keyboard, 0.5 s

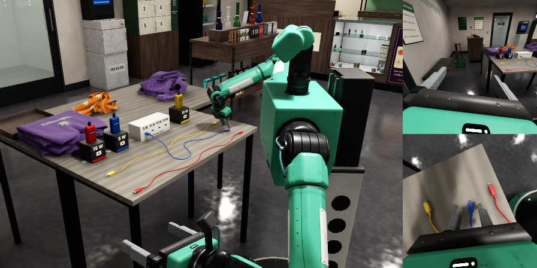R 141 732 1856, 33 91 26, 64 -1 -77, 38. L -93 470 586, -77 7 64, 64 21 74, 110. Base. Camera 772, 0 39 92, 100 -1 0

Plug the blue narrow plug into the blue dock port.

R> d1 f27
